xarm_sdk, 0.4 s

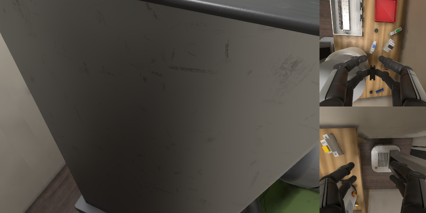R 195 -190 918, 0 0 -100, -100 -1 0, 84, tips 19 -50 147, 18 50 147, -18 50 147, -18 -49 147. L 476 90 1047, 14 13 -98, 99 1 14, 25, tips 18 20 146, 18 -20 147, -18 -12 145, -18 12 145. Base. Camera -255 -49 1442, 70 21 -68, 35 -93 8
right.set_servo_cartesian([194.5, -190.2, 918.0, 179.8, 0.0, -89.6])
right.set_gripper_position(564)
right.move_thumb(18.5, -50.0, 146.5)
right.move_index(18.4, 49.7, 146.7)
right.move_middle(-18.4, 50.0, 146.8)
right.move_ring(-18.4, -49.5, 146.8)
left.set_servo_cartesian([476.5, 90.0, 1046.9, 171.8, -7.5, 91.7])
left.set_gripper_position(166)
left.move_thumb(18.3, 20.4, 146.4)
left.move_index(18.4, -20.3, 146.6)
left.move_middle(-18.4, -11.6, 145.2)
left.move_ring(-18.4, 11.9, 145.2)
base.move(0.0, 0.0, 0.0)

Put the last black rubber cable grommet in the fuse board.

right.set_servo_cartesian([194.6, -190.1, 917.5, 179.9, 0.0, -89.6])
right.set_gripper_position(567)
right.move_thumb(18.5, -50.4, 146.5)
right.move_index(18.4, 50.0, 146.7)
right.move_middle(-18.4, 50.3, 146.8)
right.move_ring(-18.4, -49.6, 146.7)
left.set_servo_cartesian([445.7, 161.5, 974.7, 178.6, -10.7, 90.2])
left.set_gripper_position(168)
left.move_thumb(18.3, 20.9, 146.7)
left.move_index(18.4, -20.6, 146.7)
left.move_middle(-18.4, 5.4, 137.2)
left.move_ring(-18.4, -5.1, 137.2)
